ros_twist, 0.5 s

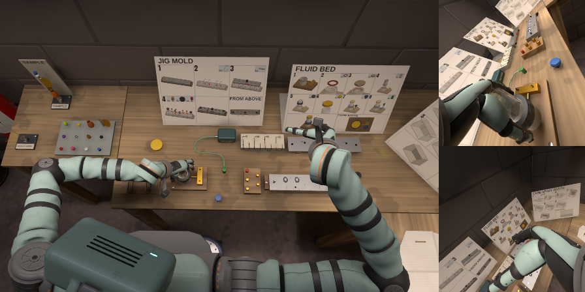R 382 -393 479, 62 50 -60, 32 -86 -39, 81, tips 13 -10 103, 18 89 104, 3 90 105. L 379 -38 76, -1 0 -100, -63 78 1, 72, tips 13 3 104, 20 -82 105, 6 -82 105. Base. Camera 43 -186 1187, 38 1 -93, 1 -100 0

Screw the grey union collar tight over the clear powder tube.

right_twist: {linear: {x: 0.000, y: -0.002, z: 0.000}, angular: {x: 0.00, y: 0.00, z: 0.00}}
right_gripper: {position: 0.081}
right_thumb: {thumb_x: 0.000, thumb_y: 0.000, thumb_z: 0.000}
right_index: {index_x: 0.000, index_y: 0.000, index_z: 0.000}
right_middle: {middle_x: 0.000, middle_y: 0.000, middle_z: 0.000}
left_twist: {linear: {x: 0.002, y: -0.002, z: -0.001}, angular: {x: -0.01, y: -0.01, z: 2.00}}
left_gripper: {position: 0.072}
left_thumb: {thumb_x: 0.000, thumb_y: 0.000, thumb_z: 0.000}
left_index: {index_x: 0.000, index_y: 0.000, index_z: 0.000}
left_middle: {middle_x: 0.000, middle_y: 0.000, middle_z: 0.000}
cmd_vel: {linear: {x: 0.000, y: 0.000}, angular: {z: 0.000}}
